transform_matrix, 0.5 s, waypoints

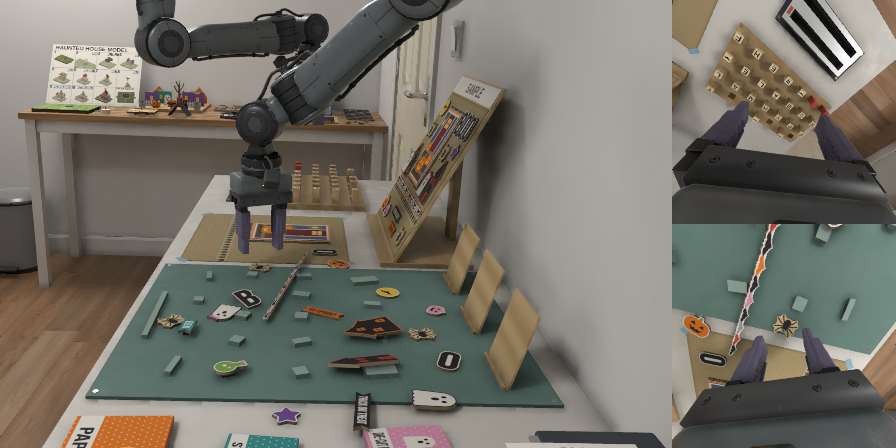R 91 -187 849, 0 0 -100, -100 7 0, 51. L 430 259 992, 0 0 -100, 0 100 0, 94. Base. Camera -387 -1173 1214, 52 81 -29, 85 -53 4
right matrix: -0.074 -0.997 0.003 0.091 -0.997 0.074 0.000 -0.187 0.000 -0.003 -1.000 0.849; gripper: 0.051
left matrix: -1.000 0.000 -0.001 0.430 0.000 1.000 -0.001 0.259 0.001 -0.001 -1.000 0.992; gripper: 0.094
base: 0.000 0.000 0.000

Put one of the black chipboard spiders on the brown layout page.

right matrix: -0.055 -0.998 0.004 0.086 -0.998 0.055 0.000 -0.188 0.000 -0.004 -1.000 0.845
left matrix: -1.000 0.000 0.000 0.430 0.000 1.000 0.000 0.259 0.000 0.000 -1.000 0.993
